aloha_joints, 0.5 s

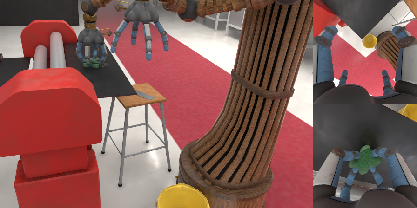R joints -31 100 124 78 71 59 76, 791 -247 917, 0 -1 -100, 43 90 -1, 37, tips 0 -29 177, 34 -1 177, 0 28 176, -35 -1 177. L joints -60 70 69 109 -76 -115 47, 638 117 1092, 0 0 -100, 0 -100 0, 195, tips 0 110 179, 110 0 179, 0 -110 179, -110 0 179. Torso joints 369. Camera 944 1140 1390, -32 -83 -46, -94 33 6
[-1.045, 1.223, 1.205, 1.905, -1.333, -2.012, 0.828, 1.00, 0.000, 0.110, 0.179, 0.110, 0.000, 0.179, 0.000, -0.110, 0.179, -0.110, 0.000, 0.179, -0.539, 1.737, 2.157, 1.365, 1.245, 1.035, 1.329, 0.19, 0.000, -0.029, 0.177, 0.034, -0.001, 0.177, 0.000, 0.028, 0.176, -0.035, -0.001, 0.177, 0.369]

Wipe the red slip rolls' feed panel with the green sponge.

[-1.044, 1.224, 1.204, 1.906, -1.335, -2.013, 0.827, 1.00, 0.000, 0.110, 0.179, 0.110, 0.000, 0.179, 0.000, -0.110, 0.179, -0.110, 0.000, 0.179, -0.585, 1.771, 2.211, 1.391, 1.207, 0.990, 1.381, 0.12, 0.000, -0.023, 0.174, 0.022, 0.000, 0.173, 0.000, 0.020, 0.173, -0.023, 0.000, 0.172, 0.369]
